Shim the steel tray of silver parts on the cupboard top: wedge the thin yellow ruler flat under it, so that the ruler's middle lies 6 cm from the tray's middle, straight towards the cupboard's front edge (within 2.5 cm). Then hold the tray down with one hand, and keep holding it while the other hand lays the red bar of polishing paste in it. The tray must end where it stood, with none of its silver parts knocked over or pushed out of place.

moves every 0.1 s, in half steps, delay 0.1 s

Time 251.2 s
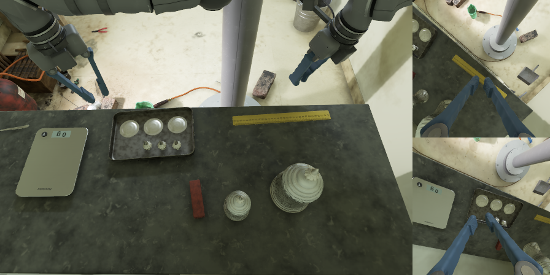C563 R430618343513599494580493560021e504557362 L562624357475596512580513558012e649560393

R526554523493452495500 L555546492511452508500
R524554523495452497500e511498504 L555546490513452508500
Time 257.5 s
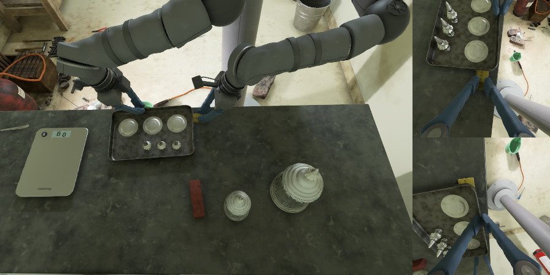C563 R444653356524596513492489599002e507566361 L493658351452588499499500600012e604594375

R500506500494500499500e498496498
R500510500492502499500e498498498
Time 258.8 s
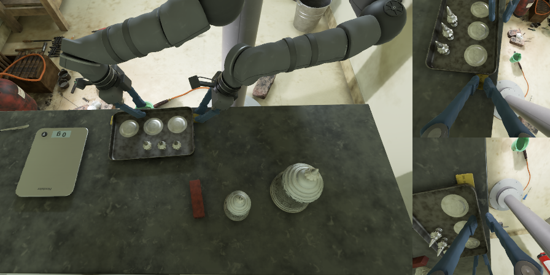C563 R444653356524597506493496600022e507564361 L491658351452588499499500600012e602594375

R515432478498480502500 L498496502
R515446480498482502500e508428515
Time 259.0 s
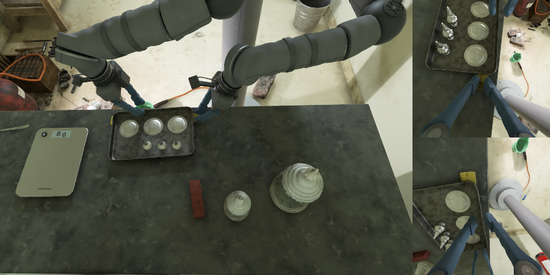C563 R445648354523597506488497599022e509560363 L491658352452588499499500600012e602594375

Re488418512
R503488495500496500500e471410508 L500496500
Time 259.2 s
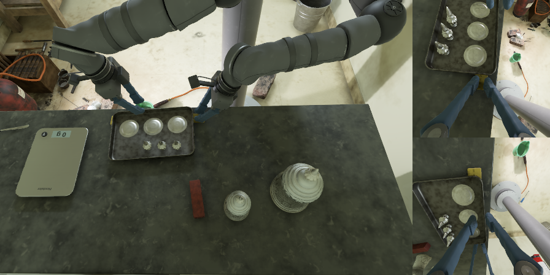C563 R446645353523597507484497599022e509557363 L491658352452588499499500600012e602593375

Re461412510
R500498498500498500518e455414511
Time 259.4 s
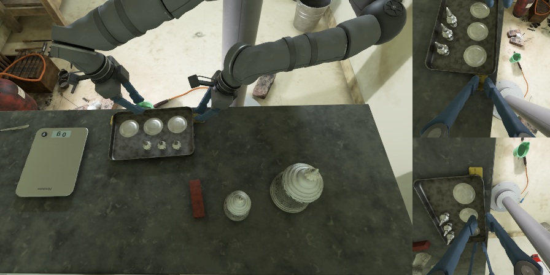C563 R446644353523597507483497599022e506546365 L491658352452588499499500600012e602593375

R512490482498488500500e474430516 L502492500498500498500
R528476458496472503500e503450522 L502480502495498497500
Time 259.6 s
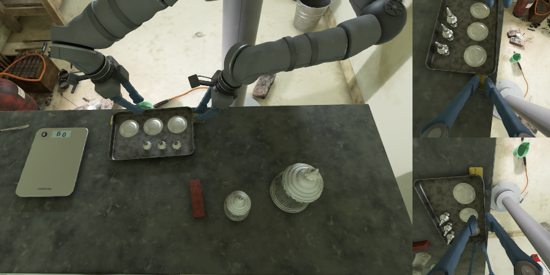C563 R446644353523597507483497598022e504543365 L491658352452588499498500600012e602593375

R541472437494460503500 L503472506491498495500
R550476424493452505500 L503468510489496494500
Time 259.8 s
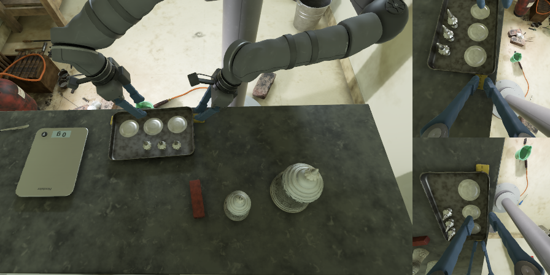C563 R450641348521597508471498596040e504537368 L491655352453588497498502600012e602591375

R553486422493450505500 L504470512487496494500
R557494417490450503500 L504470514487494492500
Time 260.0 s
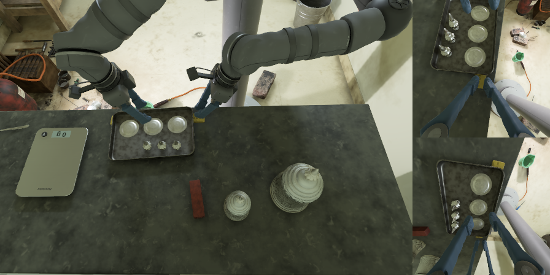C563 R453640343519598509461499592040e506536368 L491653353455589494497505600012e602590374

R557498417492452503500 L507472519487494492500
R557500417492452503500 L505472521487494492500
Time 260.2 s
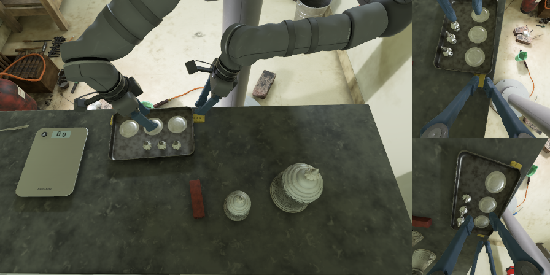C563 R457639336517598509448501585040e509537369 L492651354457590490495509599012e602587374

R557500417492450503500 L507476523487494492500
R555500419490450503500 L507476523487494492500
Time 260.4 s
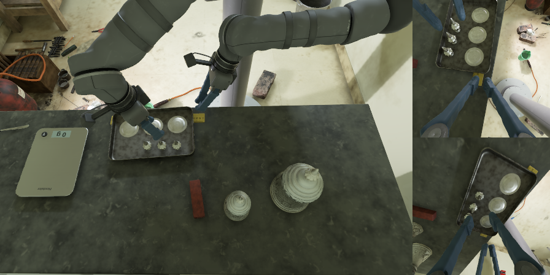C563 R462639329514599510437501577040e511538370 L492648356459590486494513599012e602584373

R555500417490450503500e508510499 L508480527489496492500
R555500417490452503500 L508482527489496492500
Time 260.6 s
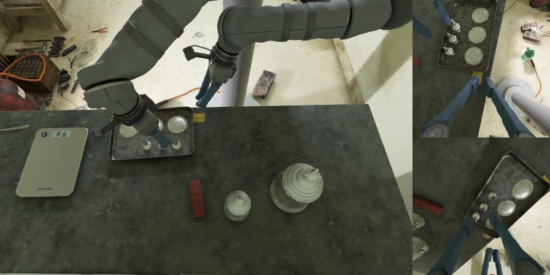C563 R468640320511599509423503564040e513540370 L493646358462590480492518598012e601579373

R556500415490452503500 L508484529489496492500
R557500417490452503500 L506484529487494492500
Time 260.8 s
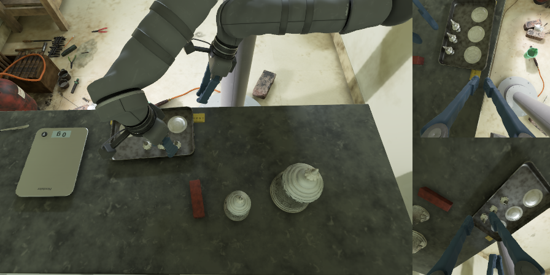C563 R472639313509599508415503553040e513542369 L494645361464591477492522597012e600577372

R557500417490450503500 L507484531487494492500
R557500417490450503500 L509486531487494492500
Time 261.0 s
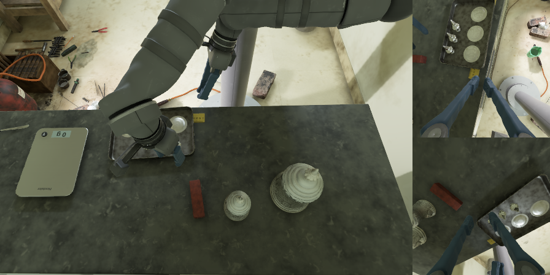C563 R477639306506600507408503540040e513544368 L494643363467590473490526596012e598574372

R555506417492450503500 L509488531487494492500
R555510417492452503500 L509488531487494492500
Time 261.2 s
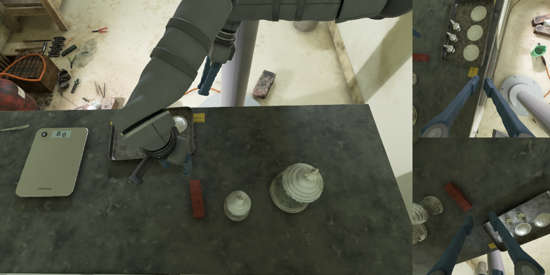C563 R482640299504600506403503526040e512546367 L495642366469590469489530595012e596571372

R551518422490452503500 L509490531489494492500
R547526431490452503500 L508490529489496492500
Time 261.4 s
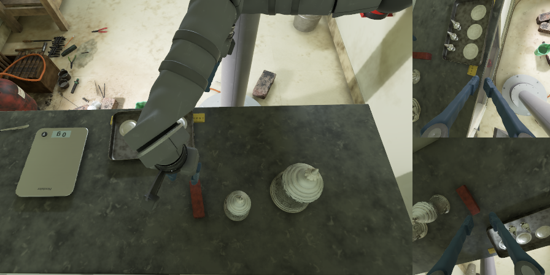C563 R485640294503600505401502516040e511548366 L496641368471589465489533594012e595570372

R535534448490454503500 L507492523489496492500
R521536467492458503500 L507494517489496494500
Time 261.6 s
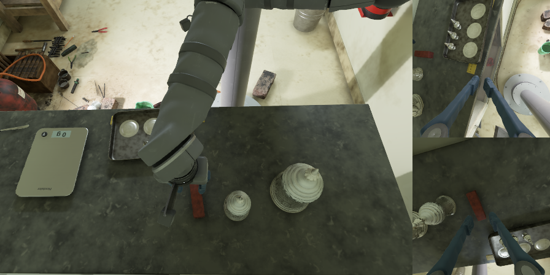C563 R490643288501600503400501498040e508554364 L496640371474589461488537592012e591566372

R510528482494470501500 L503496510491496495500
R505516493 L503498506
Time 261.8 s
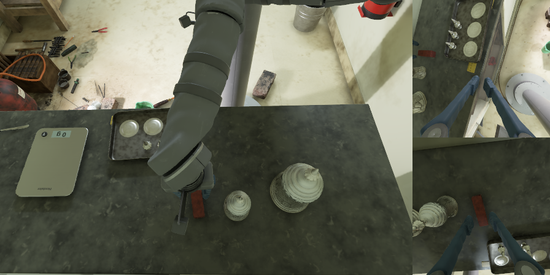C563 R491646286500600501401500488040e508556363 L497640372476588458488540591012e589564372

hold
hold
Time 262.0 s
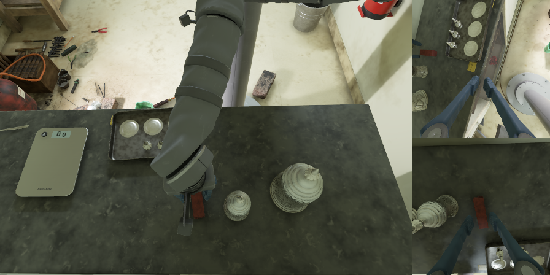C563 R491647286500600500401500485040e508556363 L497640372477588458488541591012e589563372

hold
hold
R500520500
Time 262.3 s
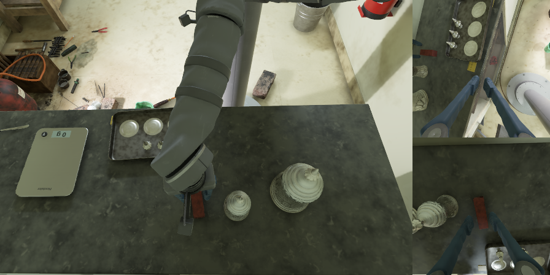C563 R491647286500600500401500485040e508556363 L497640372477588458488541591012e588563372

R500538498
R500552498
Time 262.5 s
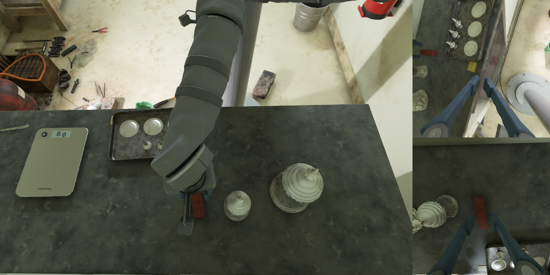C563 R491648286500600500401500485040e508558363 L497640372477588458488541591012e588563372

R500552498e489520492
R500544500498498500500e489514494
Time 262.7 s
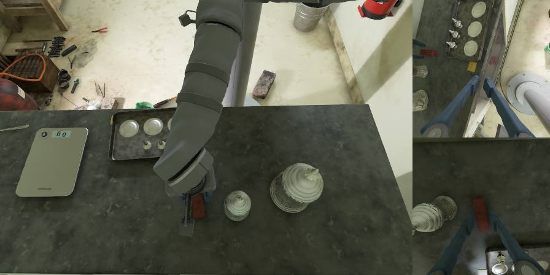C563 R491653285500600500401500485040e507560362 L497640372477588458488541591012e588563372

R500532500e491508495
R500518500
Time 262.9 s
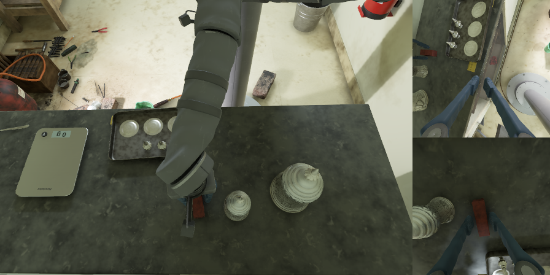C563 R491656285500600500401500485040e507561362 L497640372477588458488541591012e588563372

R500508500
R500504500500500500500
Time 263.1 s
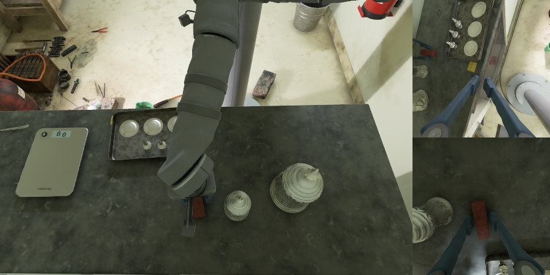C563 R491658285500600500401500484040e506561361 L497640372477588458488541591012e588563372

R500502500500500500485
hold
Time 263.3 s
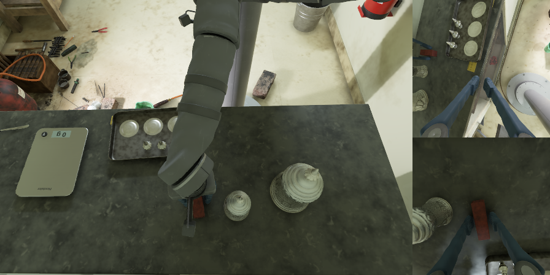C563 R491658285500600500401500484040e506562361 L497640372477588458488541591012e588563372

hold
hold
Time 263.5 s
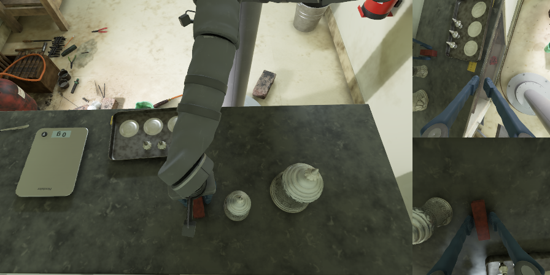C563 R491658285500600500401500484040e506562361 L497640372477588458488541591012e588563372

hold
hold
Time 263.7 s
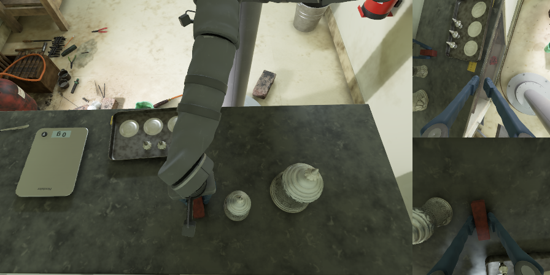C563 R491659285500600500401500484029e506562361 L497640372477588458488540591012e588563372

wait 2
R500480500
R496458501 L497500496
R484430504 L493506477
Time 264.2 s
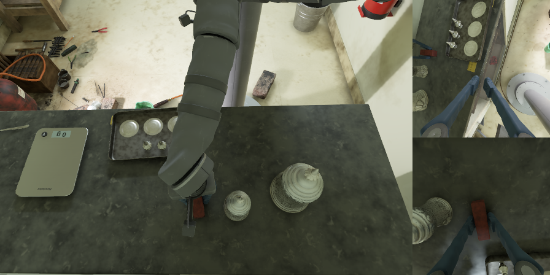C563 R491658285500600500401500484029e506561361 L497640372477588458488540591012e588563372

R469416509500502500500 L483514452
R446418516502512500500 L472522419
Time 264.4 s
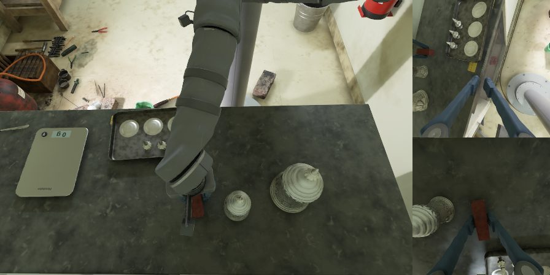C563 R490653286500600499401500484029e507558362 L497640371477588458488541591012e588563372

R426432521502522500500 L464528394
R409454527502534502500 L463530384
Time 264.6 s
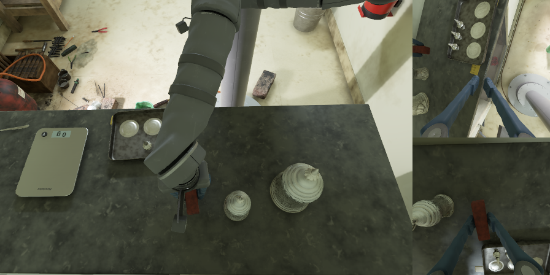C563 R485644287500600499401500488029e506550363 L494642363477588458488540591012e587566372

R401472529502540502500 L464530388
R397486531502544502500 L470526407
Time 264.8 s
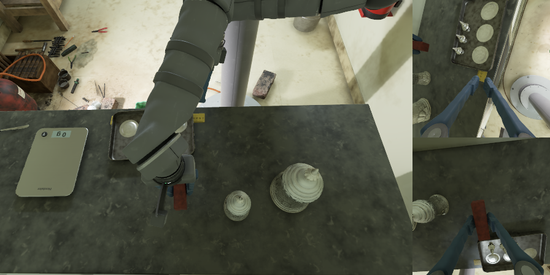C563 R478641289500600500400500498029e504548364 L491645353477588458488540591012e586569372

R395494531502546500500e462484491 L475522427
R396498533502548500500e460486492 L485526454
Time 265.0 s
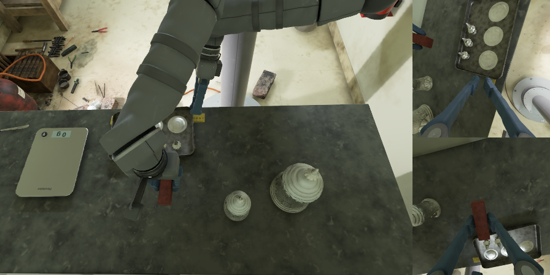C563 R469640292500600500401500511029e501547363 L488647346477588458488540591012e584572372

R396498535500548502500e463488493 L493532477
R399500545500548502500 L497534492
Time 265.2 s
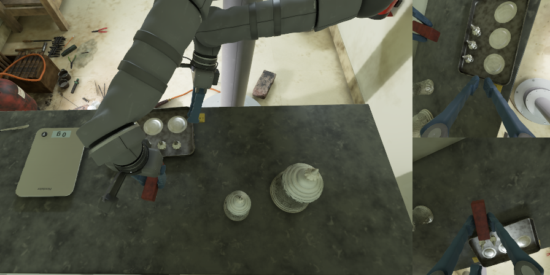C563 R462640294500600501402500521029e500546362 L487648342477588458488540591012e583573372

R407500554500546502500 L500528498
R419498570502546502500 L500516500
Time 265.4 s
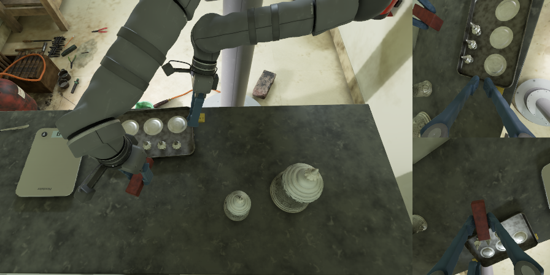C563 R452640298500600501407500538029e496544362 L487652341477588458488540591012e583575373

R433498582502546502500
R451500594502548502500
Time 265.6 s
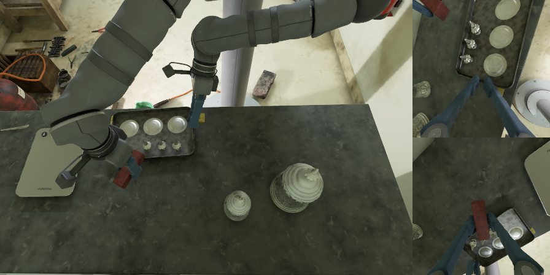C563 R445640304500600501413499549029e496543362 L486653341477587458488541591011e583575373

R470504599502548502500
R484514595502548502500
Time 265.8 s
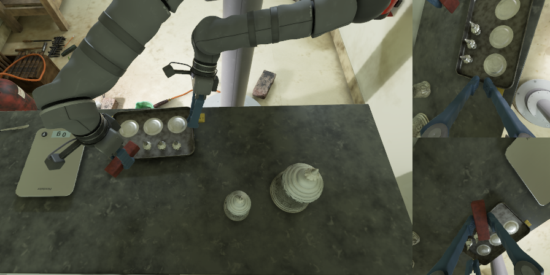C563 R442639310500600501419499558029e497541363 L486653341477587458488541591011e583576373

R490522586502546502500e528496510
R493532562502542500500
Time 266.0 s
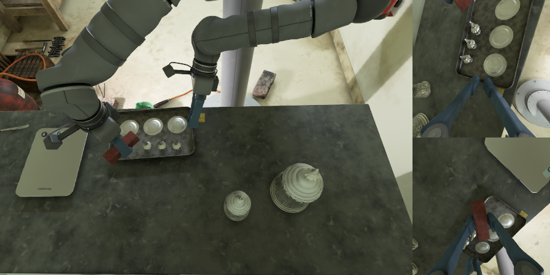C563 R440640318499600501428499569029e500540364 L486653341477587458488541591011e583576373

R496534539502536500500
R499526518502524500500
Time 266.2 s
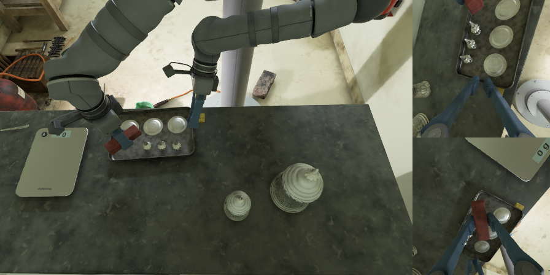C563 R439643324500600502437498578029e502540365 L486653341477587458488541591011e583576373

R499514506
hold
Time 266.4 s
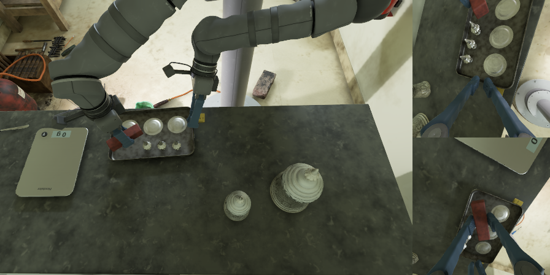C563 R439646327500600502445498584029e502543364 L486653341477587458488541591011e583576373

hold
hold
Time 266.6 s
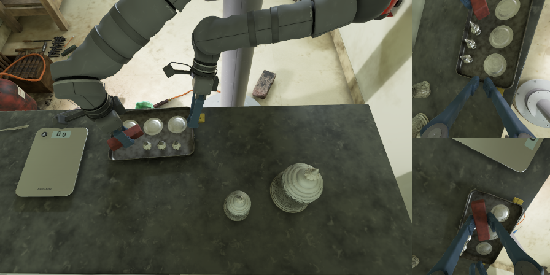C563 R439646327500600502446498584029e502543364 L486653341477587457488541591011e583576373

R500514500
R500530498
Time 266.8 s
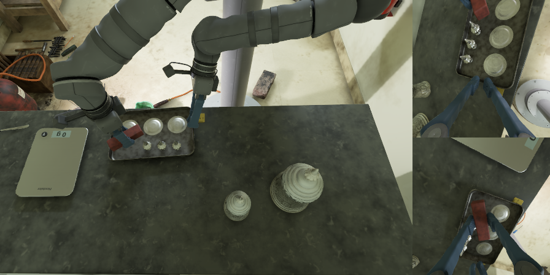C563 R439646327500600502446498584029e502543364 L486653341477587457488541591011e583576373

R500542498
R500546498
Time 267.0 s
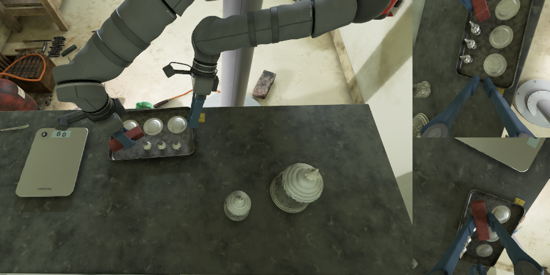C563 R439650326500600503446498584029e502545363 L486653341477587458488541591011e583576373

R500542500
R500534500
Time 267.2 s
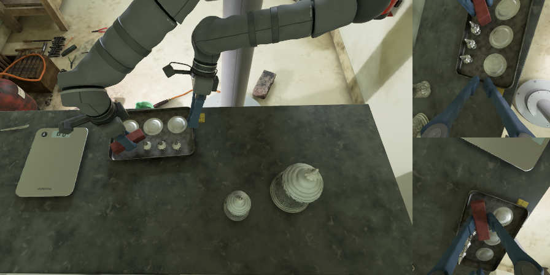C563 R439654326500600503446498584029e501548362 L486653341477587458488541591011e583576373

R500526500
R500518500500498500510
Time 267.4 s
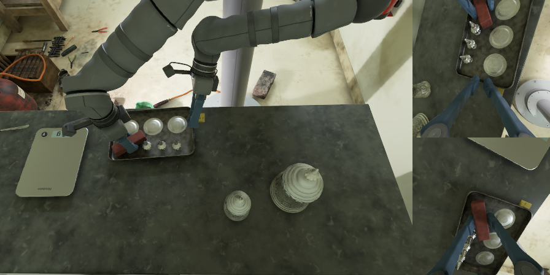C563 R439656327500600503446498584029e501549362 L486653341477587458488541591011e583576373

R500510498500498500509
hold
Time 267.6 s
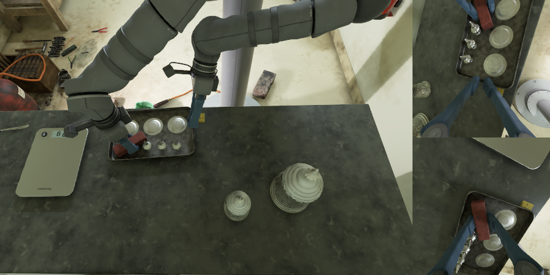C563 R439657326500600503445498584030e501550362 L486653341477587458488541591011e583576373

hold
hold
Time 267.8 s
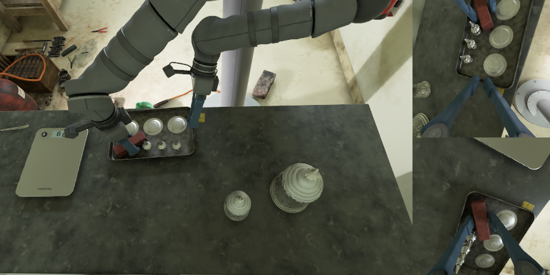C563 R439657326500600503445498584039e501550362 L486653341477587458488541591011e583576373

hold
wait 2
R500488500
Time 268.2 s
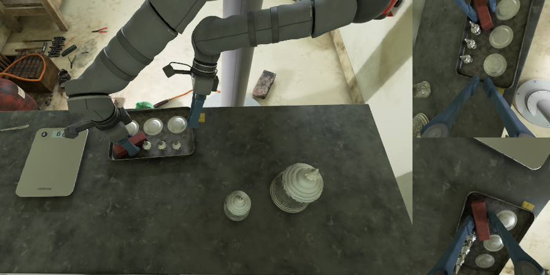C563 R439657326500600503445498584038e501550362 L486653341477587458488541591011e583576373

R500472500
R500450500
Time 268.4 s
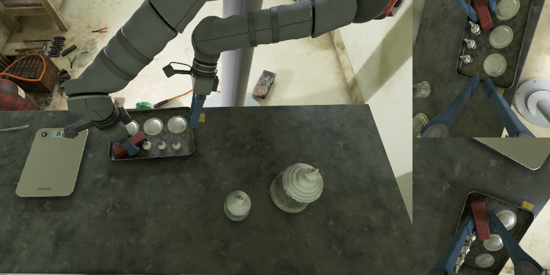C563 R439656326500600503445498584038e501549362 L486653341477587458488541591011e583576373

R500430500500500500522 L502506500
R501412506e509440523 L502496500
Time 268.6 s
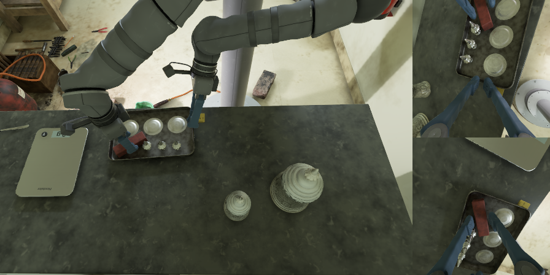C563 R439652326500600502445498584038e502548363 L486653341477587458488541591011e583576373

R504402514e512432529 L502478500502500498540
R509406533 L502450502500500498540
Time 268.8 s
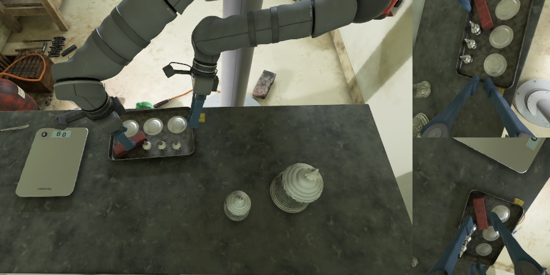C563 R439642327500600502445498584060e503540366 L487652341477588458488540591012e583575372

R515416550 L507424505500500500540
R517434560 L524412513500500500539
